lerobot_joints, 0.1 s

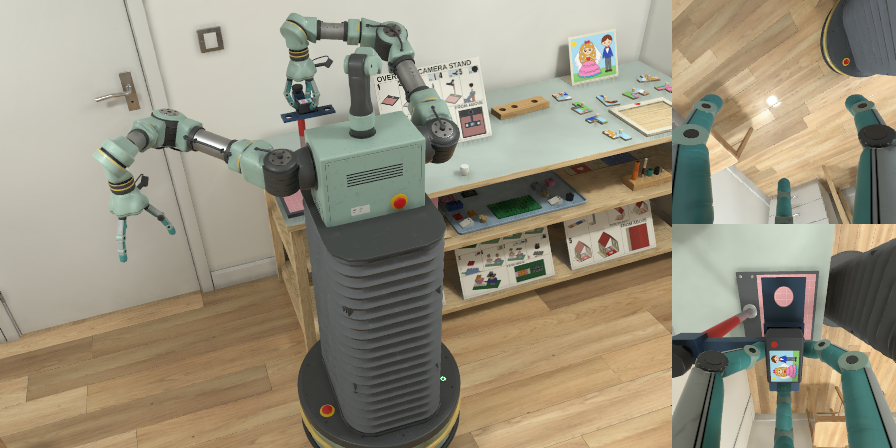R joints 117 2 -90 76 -106 122 63, 462 60 339, 0 -2 -100, -87 49 -1, 42, tips 0 -28 147, 26 15 146, -25 14 146. L joints 102 42 65 113 29 127 66, 49 608 252, 0 0 -100, 0 -100 0, 142, tips 0 82 147, 71 -41 147, -71 -41 147. Torso joints 255. Base. Camera -1361 399 1216, 79 -17 -59, -27 -96 -7
{"right_j1.pos": 117.2, "right_j2.pos": 1.8, "right_j3.pos": -89.7, "right_j4.pos": 75.9, "right_j5.pos": -105.8, "right_j6.pos": 121.6, "right_j7.pos": 63.3, "right_grip.pos": 29, "right_thumb_x.pos": 0.0, "right_thumb_y.pos": -28.3, "right_thumb_z.pos": 146.5, "right_index_x.pos": 25.6, "right_index_y.pos": 14.7, "right_index_z.pos": 146.3, "right_middle_x.pos": -25.1, "right_middle_y.pos": 14.4, "right_middle_z.pos": 145.9, "left_j1.pos": 102.2, "left_j2.pos": 41.8, "left_j3.pos": 64.8, "left_j4.pos": 113.3, "left_j5.pos": 29.4, "left_j6.pos": 127.4, "left_j7.pos": 66.1, "left_grip.pos": 100, "left_thumb_x.pos": 0.0, "left_thumb_y.pos": 82.0, "left_thumb_z.pos": 146.6, "left_index_x.pos": 71.1, "left_index_y.pos": -41.0, "left_index_z.pos": 146.5, "left_middle_x.pos": -71.1, "left_middle_y.pos": -41.0, "left_middle_z.pos": 146.5, "t1.pos": 255.0, "forward.pos": 0.0, "left.pos": 0.0, "turn_left.pos": 0.0}

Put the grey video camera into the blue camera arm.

{"right_j1.pos": 116.8, "right_j2.pos": 2.0, "right_j3.pos": -89.7, "right_j4.pos": 76.5, "right_j5.pos": -106.0, "right_j6.pos": 121.2, "right_j7.pos": 63.7, "right_grip.pos": 19, "right_thumb_x.pos": 1.0, "right_thumb_y.pos": -11.4, "right_thumb_z.pos": 139.6, "right_index_x.pos": 6.6, "right_index_y.pos": -0.4, "right_index_z.pos": 137.2, "right_middle_x.pos": -11.9, "right_middle_y.pos": 5.3, "right_middle_z.pos": 139.9, "left_j1.pos": 102.2, "left_j2.pos": 41.8, "left_j3.pos": 64.8, "left_j4.pos": 113.3, "left_j5.pos": 29.4, "left_j6.pos": 127.4, "left_j7.pos": 66.1, "left_grip.pos": 100, "left_thumb_x.pos": 0.0, "left_thumb_y.pos": 82.0, "left_thumb_z.pos": 146.6, "left_index_x.pos": 71.1, "left_index_y.pos": -41.0, "left_index_z.pos": 146.5, "left_middle_x.pos": -71.1, "left_middle_y.pos": -41.0, "left_middle_z.pos": 146.5, "t1.pos": 255.0, "forward.pos": 0.0, "left.pos": -0.1, "turn_left.pos": 0.0}
